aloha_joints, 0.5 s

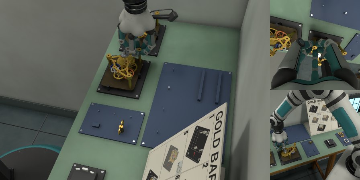R joints -3 39 103 0 38 166, 591 33 77, 0 0 -100, -96 -29 0, 15, tips 0 -17 146, 14 -5 146, 9 11 145, -8 12 145, -15 -6 146. Torso joints 768. Base. Camera 421 -609 711, 14 61 -78, 95 -30 -6
[-0.060, 0.688, 1.800, 0.001, 0.656, 2.905, 0.09, 0.000, -0.017, 0.146, 0.014, -0.005, 0.146, 0.009, 0.011, 0.145, -0.008, 0.012, 0.145, -0.015, -0.006, 0.146, 0.768, 0.000, 0.000, 0.000]

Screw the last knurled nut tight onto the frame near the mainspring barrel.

[-0.062, 0.685, 1.805, -0.006, 0.648, 2.101, 0.11, 0.000, -0.017, 0.146, 0.017, -0.005, 0.147, 0.010, 0.014, 0.146, -0.010, 0.013, 0.146, -0.016, -0.006, 0.146, 0.768, 0.000, 0.000, 0.000]
